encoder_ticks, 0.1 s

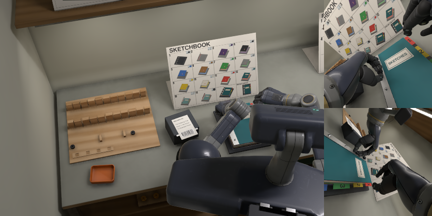R joints 2 49 -19 42 78 -61 -98, 659 26 97, 38 41 -83, 4 89 46, 9, tips 15 30 124, 15 64 126, 6 44 74, -10 40 66, -21 39 60. L joints 13 34 -41 82 -8 -86 54, 577 152 61, -1 0 -100, -89 -46 0, 13, tips 16 -33 123, 24 -61 125, 6 -61 125, -10 -40 64, -21 -39 58. Torso joints 602. Base. Camera -494 141 1422, 61 18 -77, 23 -97 -4
2068,2601,1833,2524,2940,1359,928,9,15,30,124,15,64,126,6,44,74,-10,40,66,-21,39,60,2201,2430,1577,2979,1955,1073,2659,13,16,-33,123,24,-61,125,6,-61,125,-10,-40,64,-21,-39,58,602,0,0,2048

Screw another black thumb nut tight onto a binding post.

2067,2601,1833,2523,2940,1359,927,9,15,30,124,16,64,126,6,44,74,-10,40,66,-21,39,60,2308,2400,1562,3025,2119,1201,2331,0,16,-39,122,23,-57,124,6,-57,123,-10,-40,61,-20,-39,56,602,0,0,2048
